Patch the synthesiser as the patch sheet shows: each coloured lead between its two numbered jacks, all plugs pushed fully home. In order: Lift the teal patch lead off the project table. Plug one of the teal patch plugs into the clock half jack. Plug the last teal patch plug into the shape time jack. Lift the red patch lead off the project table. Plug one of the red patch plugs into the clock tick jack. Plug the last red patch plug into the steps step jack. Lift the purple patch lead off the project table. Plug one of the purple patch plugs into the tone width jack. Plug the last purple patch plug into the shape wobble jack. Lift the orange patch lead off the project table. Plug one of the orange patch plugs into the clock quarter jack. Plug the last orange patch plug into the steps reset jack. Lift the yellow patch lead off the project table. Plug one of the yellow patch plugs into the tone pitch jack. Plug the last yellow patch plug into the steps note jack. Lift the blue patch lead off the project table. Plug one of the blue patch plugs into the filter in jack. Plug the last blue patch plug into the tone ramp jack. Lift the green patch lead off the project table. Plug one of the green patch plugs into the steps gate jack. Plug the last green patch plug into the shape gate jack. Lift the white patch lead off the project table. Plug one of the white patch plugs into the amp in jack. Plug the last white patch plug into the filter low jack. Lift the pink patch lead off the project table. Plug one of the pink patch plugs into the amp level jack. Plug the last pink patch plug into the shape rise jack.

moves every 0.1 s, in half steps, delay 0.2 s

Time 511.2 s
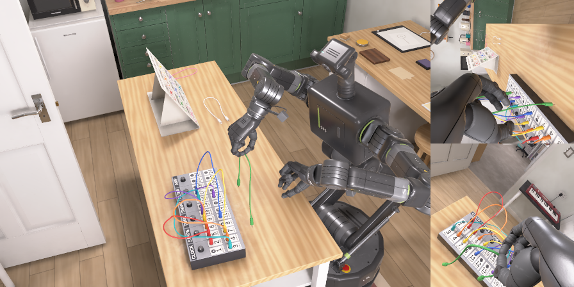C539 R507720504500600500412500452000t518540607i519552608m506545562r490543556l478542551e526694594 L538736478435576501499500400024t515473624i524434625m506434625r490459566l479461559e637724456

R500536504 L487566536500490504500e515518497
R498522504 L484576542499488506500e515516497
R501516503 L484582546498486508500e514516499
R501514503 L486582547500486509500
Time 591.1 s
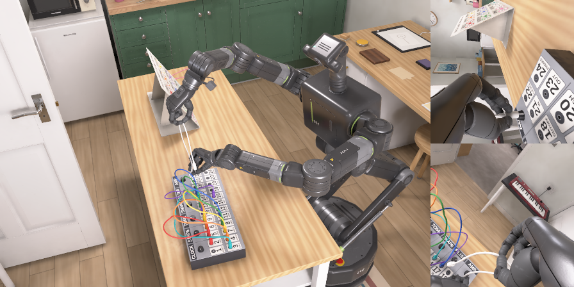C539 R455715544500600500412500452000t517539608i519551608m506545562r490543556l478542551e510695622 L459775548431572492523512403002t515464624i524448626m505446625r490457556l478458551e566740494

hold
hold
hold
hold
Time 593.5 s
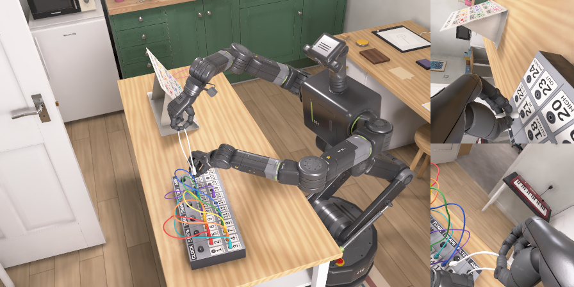C539 R456721543500600500412500452000t517539608i519551608m506545562r490543556l478542551e508697624 L460779548441580491524508403002t515464624i524448626m505446625r490457556l478458551e563741498

L503510499
hold
R504500500
hold
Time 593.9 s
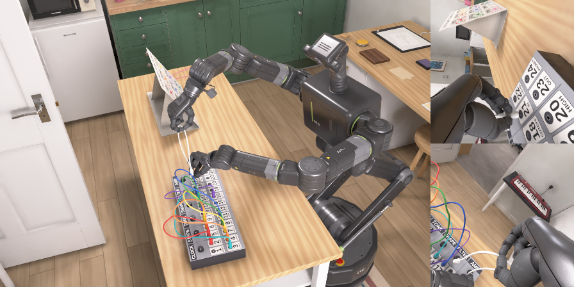C539 R455722543500600500412500452000t517539608i519551608m506545562r490543556l478542551e508698625 L459780548441580491524508403002t515464624i524448625m505446625r490457556l478458551e563741499

hold
hold
hold
hold
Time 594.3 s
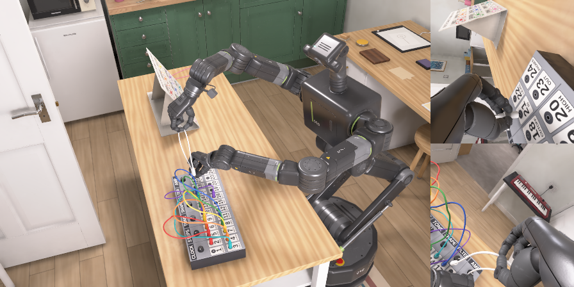C539 R456722543500600500413500452000t517539608i519551608m506545562r490543556l478542551e508698625 L460780548441580491524508403002t515464624i524448625m505446625r490457556l478458551e563741499

hold
hold
hold
hold
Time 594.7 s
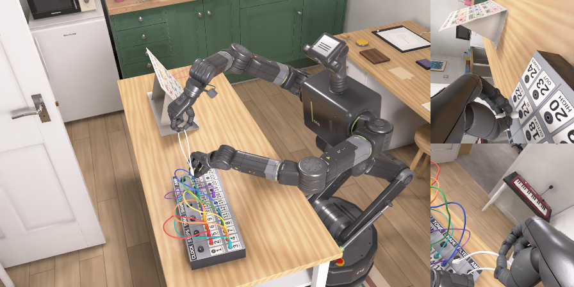C539 R456722543500600500413500452000t517539608i519551608m506545562r490543556l478542551e508698625 L460780548441580491524508403002t515464624i524448625m505446625r490457556l478458551e563741499

hold
hold
hold
Lt502485495i498507497
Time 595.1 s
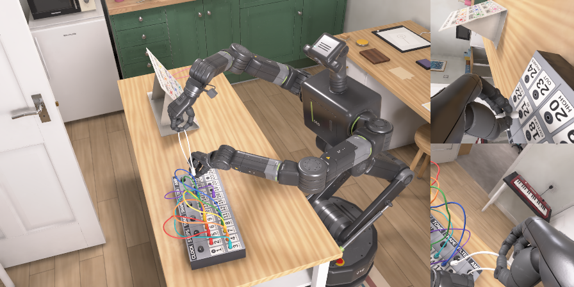C539 R456722543500600500413500452000t517539608i519551608m506545562r490543556l478542551e508698625 L460780548441580491524508403002t515464624i524448625m505446625r490457556l478458551e563741499

L503504499t501487496i499505498m500506497r500500501l500500501
L503502499t501494498i500499499m501500499r500501504l501502504
L502500501t500502500i501491501m501494500r501502508l501503507
L502500501t500504500i501490501m501493500r500501505l500502504
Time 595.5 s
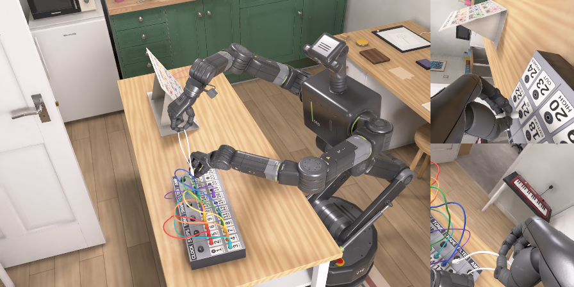C539 R456722543500600500413500452000t517539608i519551608m506545562r490543556l478542551e508698625 L460780547441580491524508403002t515464624i524448625m505446625r490457556l478458551e563741499

L499494502493500501500t500505500i500492500m500493500
L497488501485502499500m500496500r500500502l500500502e491470518
L499488502t500501500i499500499m500499500l501500502
L500494500496500500500
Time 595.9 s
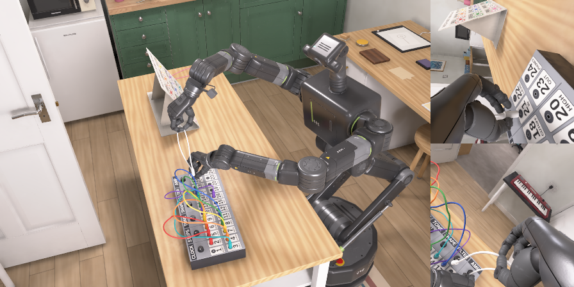C539 R455722543500600500413500452000t517539608i519551608m506545562r490543556l478542551e508698625 L459780547441580490524506403013t515467624i525439626m506439625r490459562l478461556e563740499

L503502499r500500502l501500502
hold
Ll500500501
hold
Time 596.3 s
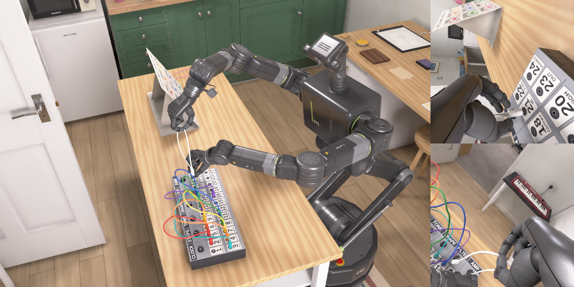C539 R455722543500600500412500452000t517539608i519551608m506545562r490543556l478542551e508698625 L459778547442580486524500403015t515469624i524438625m506438625r490459565l479461558e562737501

hold
hold
hold
hold
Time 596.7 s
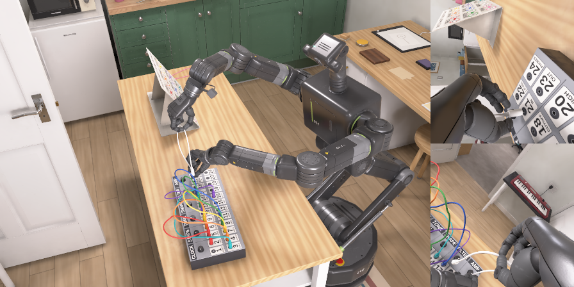C539 R456722543500600500413500452000t517539608i519551608m506545562r490543556l478542551e508698625 L459778547442580486524500403015t515468624i524438625m506438625r490459566l479461559e562737501

Lt500498500i500501500m500502500
L502500501t500495500i500504500m500505500
hold
L502498501499502502500t500495500i500504500m500505500
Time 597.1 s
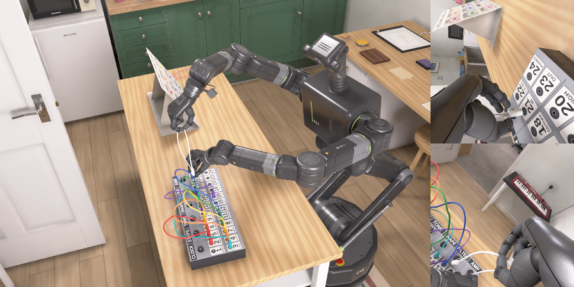C539 R455722543500600500413500452000t517539608i519551608m506545562r490543556l478542551e508698625 L459778547442580486524501403015t515468624i524439625m506438625r490459566l479461559e562737501

Lt500496500i500505500m500505500
Lt500495500m500505500
Lt500501500i499500500m500505500
L503502499i500499500m500505500
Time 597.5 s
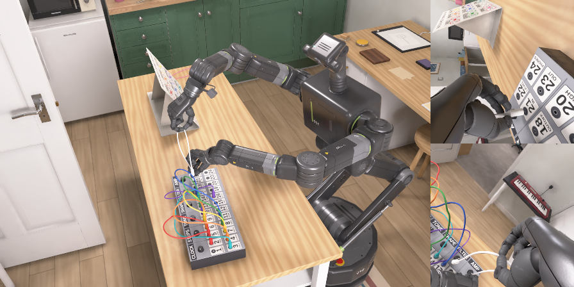C539 R455722543500600500413500452000t517539608i519551608m506545562r490543556l478542551e508698625 L458778547441580486523500403005t515463625i524443626m506444625r490459566l479461559e562737501

Lt500501499m500505500
Lt500494499i500503499m500502499
L503502499t501487496i499506498m499503497r500500498l500500498
L504502497r500500497l501500497
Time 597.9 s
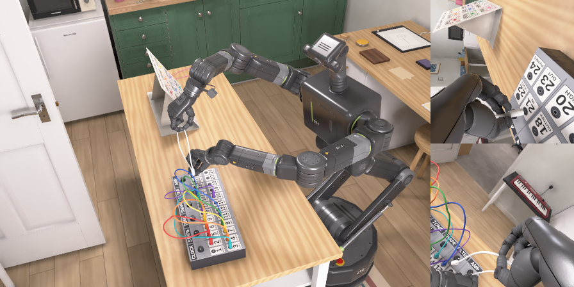C539 R455722543500600500412500452000t517539608i519551608m506545562r490543556l478542551e508698625 L459778547441580486523500403003t515465625i524443626m507450626r490459566l479461559e562737501

Lt501487495i498507497m499504497
Lt502486495i498509497m500505497r500500497l501499497
Lt502485495r500500497
Lm500505498l500500498
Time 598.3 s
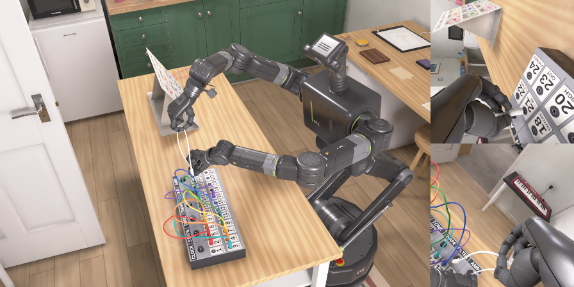C539 R456722543500600500413500452000t517539608i519551608m506545562r490543556l478542551e508698625 L459778547441580486523500403000t515461624i524443626m506451624r490459563l479461557e562737500

Lr500500497l500500498
Ll500500498
L503504499
L503506499r500499497l500499498
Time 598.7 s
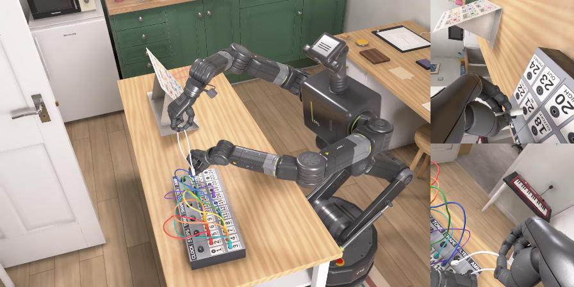C539 R456722543500600500413500452000t517539608i519551608m506545562r490543556l478542551e508698625 L459778547441580486523500403000t515460624i524442626m506451624r490459560l479460554e562737500

L504510497t502484494i498510496m499505497
L505516496t502482493i498511496m499506497
L503520495t502480492i497512496m499507496r499499499l500499499
L502524496i497513495
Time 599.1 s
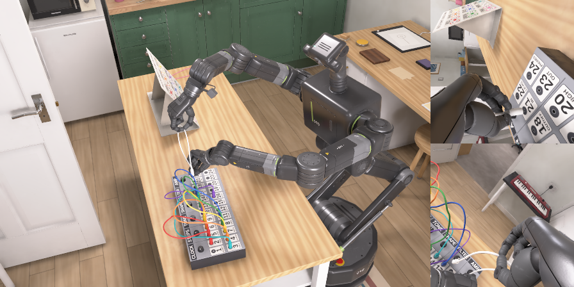C539 R456722543500600500413500452000t517539608i519551608m506545562r490543556l478542551e508698625 L459778547441579486523500403000t515460624i524443626m506452624r490459557l479459552e562738500

L502528496t504480492r499499499
L502532496r500499499
L500536496
L500534496
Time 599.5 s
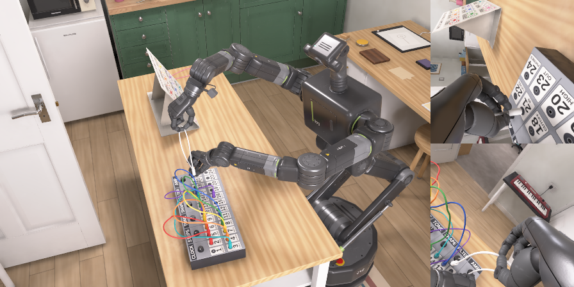C539 R456722543500600500413500452000t517539608i519551608m506545562r490543556l478542551e508698624 L459779547440579487523501403000t513459624i524443626m505453623r490458556l478458551e562739500

hold
L502532496497500496500
hold
hold
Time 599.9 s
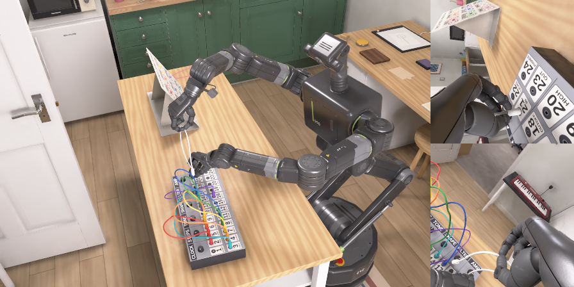C539 R456722543500600500413500452000t517539608i519551608m506545562r490543556l478542551e508698624 L459781547440579487523502403000t512459624i525443625m505453623r490457556l478458551e562740500

hold
L502516496i497512496
L502504496t505486494i498508497m500503498r500500502l500500501
L502502496t503499499i499500499m501492501r500502506l501501504
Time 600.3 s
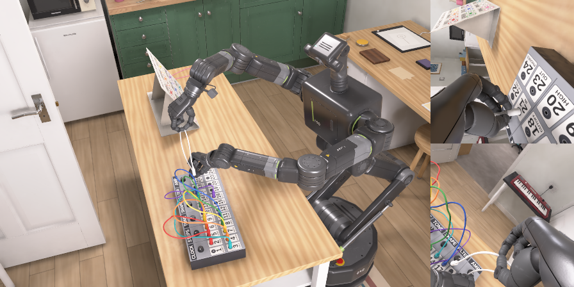C539 R456722543500600500413500452000t517539608i519551608m506545562r490543556l478542551e508698624 L459781547440579487523501403000t512459624i525443625m505452623r490457556l478458551e562740500

L502500496t502511500i500493499m501485501r500503507l501502507
L507494499t502514501i500492499m501484501r500502507l500502504
L512482502t502515501i500492500m501485501e506478494
L522464505t500507501i499495501m500493501l500500502
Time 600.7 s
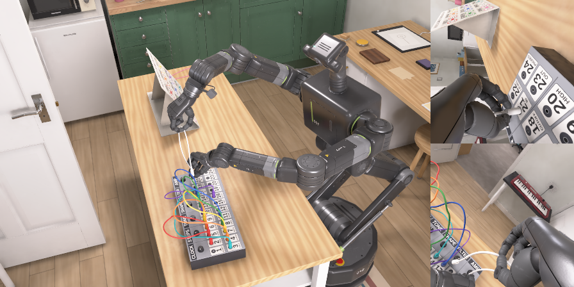C539 R455722543500600500413500452000t517539608i519551608m506545562r490543556l478542551e508698624 L459781546441580487523500403003t514461623i525440625m506446624r490459561l479459555e562740500

L535454507t500502500i499499500m500498500r500500502
R509502500 L553448510t500499500i499501500m500501500
R516502500 L570450510499500502500l500500501
R525500500 L586468509e550450454
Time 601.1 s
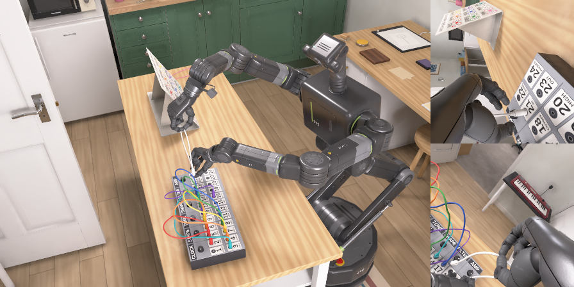C539 R455722543500600500413500452000t517539608i519551608m506545562r490543556l478542551e508698625 L463774547441580486523500403026t515474624i524432626m506433625r490460565l478460558e565734497

R530498498 L596490511500500504500e555456452
R536498496 L601500511500500504500l501501501e558458456
R536500496 L601504511498500504500e555468461
R535500498 L601504511498500504500e554468467
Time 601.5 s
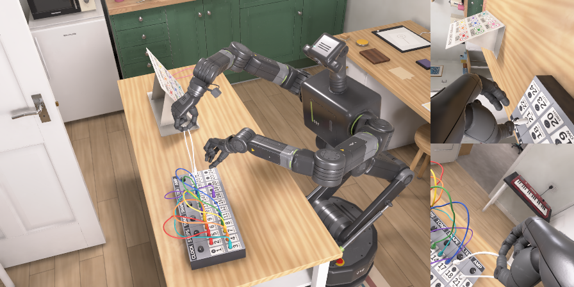C539 R460722543500600500412500452000t517539608i519551608m506545562r490543556l478542551e508697627 L479767550439578485523500403024t515473624i523434625m506434625r490460566l478460559e575724488

R532498499 L598504511498500504500
R534500500e509486505 L598502511498500504500
R534500500 L598504511
R534502500 L601504511500500504500
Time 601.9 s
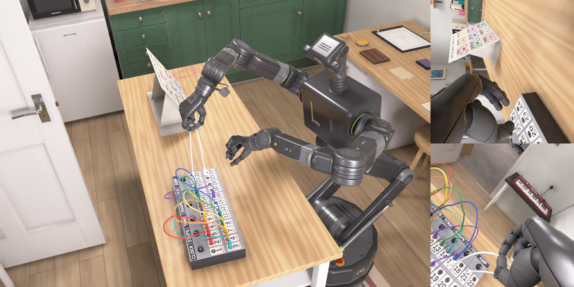C539 R466721543500600500412500452000t517539608i519551608m506545562r490543556l478542551e509695628 L500767552436576484523499403024t515473624i523434625m506434625r490460566l479461560e587717480

R536504501 L596506508500500504500
R548510503 L576520497497500505500
R562514508501502498500 L553530485497500505500
R568524513 L531540476498500508500
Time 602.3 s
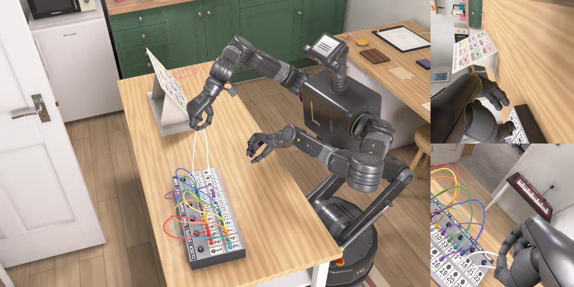C539 R473721543500600500412500452000t517539608i519551608m506545562r490543556l478542551e510693630 L520767554434573484523500403024t515473624i523434625m506434625r490460566l479461560e597718474

R568532516e506488526 L517544468498500508500
R565536514 L510538473497500505500
R559536513500500500500 L505526482
R554542513 L503518490499500502500
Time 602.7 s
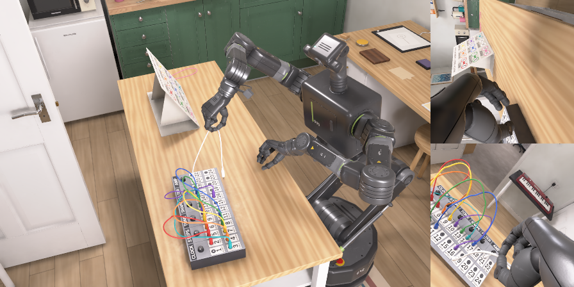C539 R487726545500600500412500452000t517539608i519551608m506545562r490543556l478542551e511691635 L527774549430569483524499403024t515473624i523434625m506434625r490460566l479461560e605727469

R549544515 L501514494
R541548513 L498510495
R532552508e496504503 L492508494
R516556504e495506497 L487506495
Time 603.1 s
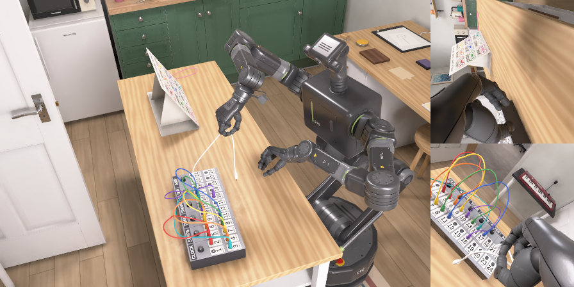C539 R498734547500600500412500452000t517539608i519550608m506545562r490543556l478542551e511690639 L528778546429568482524499403024t515473624i523434625m506434625r490460566l479461560e608731467

R502554501 L480504496
R489548499 L472502497
R482542500 L465502493
R480534499 L464500495
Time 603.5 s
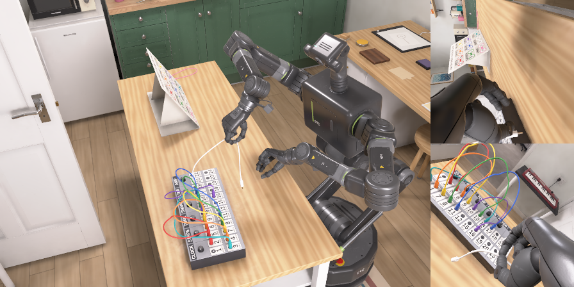C539 R501746548500600500412500452000t517539608i519550608m506545562r490543556l478542551e509693638 L525779544429568482524499403024t515473624i523434625m506434625r490460566l479461560e607730468

R483526498 L469500495
R489522499 L483500498
R495518502
R499516502 L502502501
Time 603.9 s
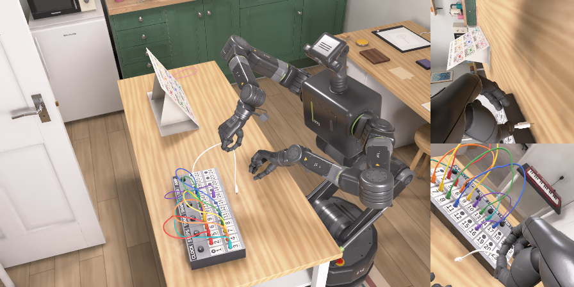C539 R498752547501600500412501452000t517539608i519550608m506545562r490543556l478542551e507696638 L518779543429568482524499403024t515473624i523434625m506434625r490460566l479461560e604729469

R502516501
R502514501
R501510503
R501506503
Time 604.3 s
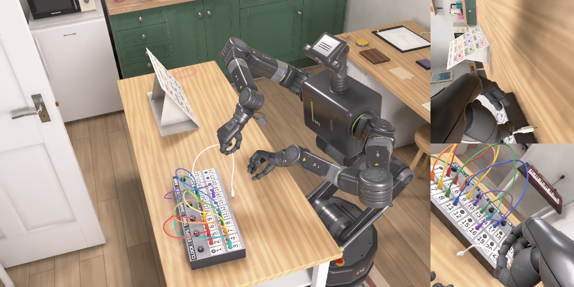C539 R497755547500600500412500452000t517539608i519550608m506545562r490543556l478542551e506698637 L517779543429568482524499403024t515473624i523434625m506434625r490460566l479461560e604729469

hold
hold
hold
hold
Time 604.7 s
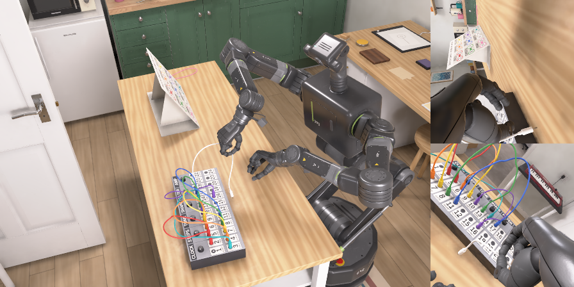C539 R497757547500600500412500452000t517539608i519550608m506545562r490543556l478542551e505698637 L517779543429568482524499403024t515473624i523434625m506434625r490460566l479461560e604729469

L501502503
L500502504
R499500502
hold
R501502503
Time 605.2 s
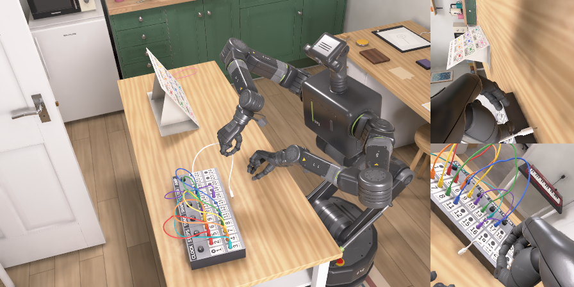C539 R497756547500600500412500452000t517539608i519550608m506545562r490543556l478542551e505698637 L517779543429568482524499403024t515473624i523434625m506434625r490460566l479461560e603729469

hold
L499502502
L488508498498500499500e491488504
L473516490497500496500e480480512
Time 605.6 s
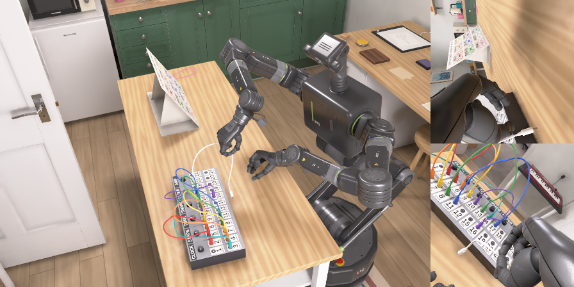C539 R496757547500600500412500452000t517539608i519550608m506545562r490543556l478542551e505698637 L517779543429568482524499403024t515473624i523434625m506434625r490460566l479461560e603729469

L457522486497500494500
L449526482498500492500
L446530482498500492500
L447528481497500494500
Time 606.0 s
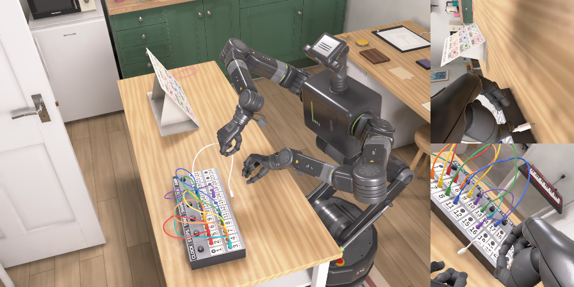C539 R496757547500600500412500452000t517539608i519550608m506545562r490543556l478542551e505698637 L511783540431570481524497403024t515473624i523434625m506434625r490460566l479461560e600726471

L454528484498500495500
L465526488499500497500
L474524493
L480522494
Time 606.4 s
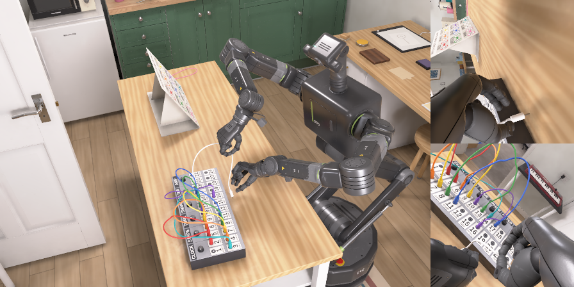C539 R496757547500600500412500452000t517539608i519550608m506545562r490543556l478542551e505698637 L500788536435573480523494403024t515473624i523434625m506434625r490460566l479461560e592723476

L488518498500500500500
L492514498
L497508501
hold
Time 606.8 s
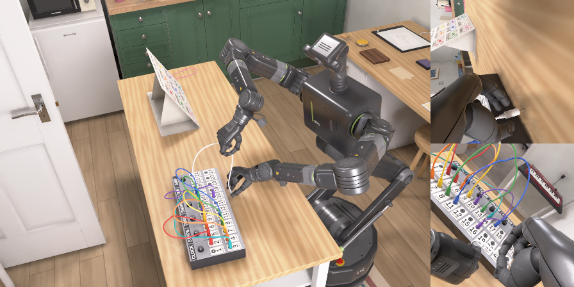C539 R496757547500600500412500452000t517539608i519550608m506545562r490543556l478542551e505698637 L496792535435573480523494403024t515473624i523434625m506434625r490460566l479461560e588724478

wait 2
Lt500495500i500505500m500504500
hold
Li500505500m500505500
Lt500496500i500505500m500505500
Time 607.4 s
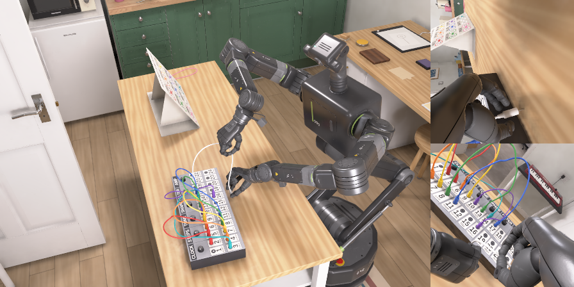C539 R496757547500600500412500452000t517539608i519550608m506545562r490543556l478542551e505698637 L496793535435573480523494403023t515472624i523435625m506434625r490460566l479461560e587724478

Lt500496500i500505500m500505500
Lt500496500i500505500m500505500
Lt500496500i500505500m500505500
Lt500501500i500500499m500505500
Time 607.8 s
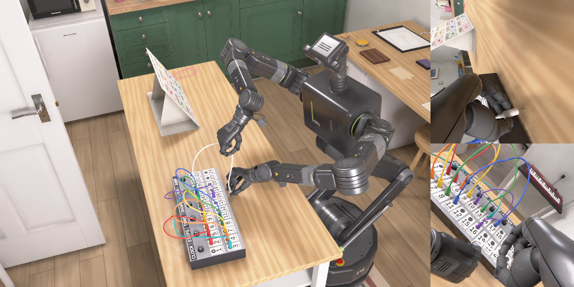C539 R496757547500600500412500452000t517539608i519550608m506545562r490543556l478542551e505698637 L496793535435573480523494403011t515467624i524441626m506441625r490460566l479461560e587724478

Lt500499500i500502500m500501500
Lt500492498i499504499m500501499r500500499l500500499
Lt501486496i499507498m500503498r500500497l500500498
Lt501488496i499506498l501500497
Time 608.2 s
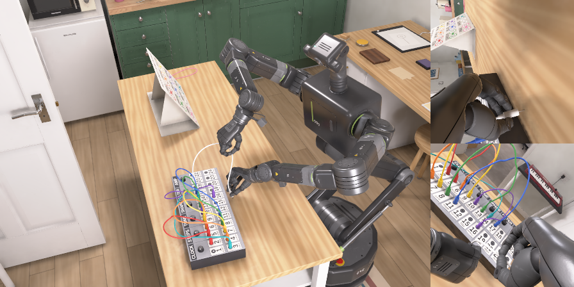C539 R496757547500600500412500452000t517539608i519550608m506545562r490543556l478542551e505698637 L496793535435573480523494403008t515467625i524443625m506445626r490460566l479461560e587724478

Lt501489497i499507498m499506498r500500497
Lm499506497r500500497l501499497
Lt502489497r500500497
Lt502488496i498507497r500500497l500500498
